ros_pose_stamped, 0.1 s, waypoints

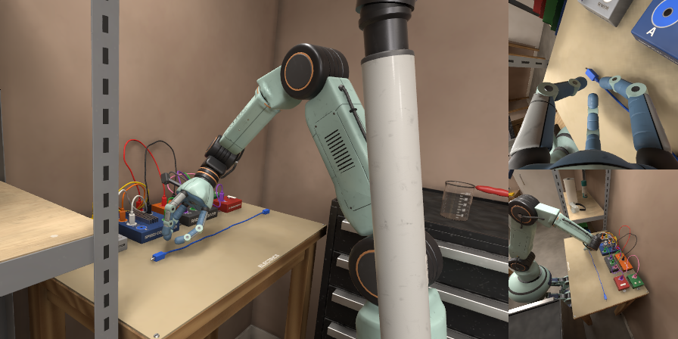R 436 64 46, -1 70 -71, 1 -71 -70, 23, tips 0 -20 146, 17 10 146, -17 9 147. Base. Camera -112 595 356, 53 -83 -19, -83 -55 8
pose: {position: {x: 0.4357, y: 0.0641, z: 0.0464}, orientation: {x: -0.925, y: -0.006, z: 0.005, w: 0.381}}
gripper: {position: 0.0229}
thumb: {thumb_x: 0.0000, thumb_y: -0.0196, thumb_z: 0.1462}
index: {index_x: 0.0166, index_y: 0.0099, index_z: 0.1463}
middle: {middle_x: -0.0170, middle_y: 0.0094, middle_z: 0.1465}
base: {forward: 0.0000, left: 0.0000, turn_left: 0.000}

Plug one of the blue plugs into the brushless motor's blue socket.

pose: {position: {x: 0.4333, y: 0.0870, z: 0.0360}, orientation: {x: -0.925, y: -0.006, z: 0.005, w: 0.381}}
gripper: {position: 0.0230}
thumb: {thumb_x: 0.0000, thumb_y: -0.0188, thumb_z: 0.1463}
index: {index_x: 0.0165, index_y: 0.0097, index_z: 0.1464}
middle: {middle_x: -0.0164, middle_y: 0.0093, middle_z: 0.1460}
base: {forward: -0.0005, left: 0.0005, turn_left: 0.000}
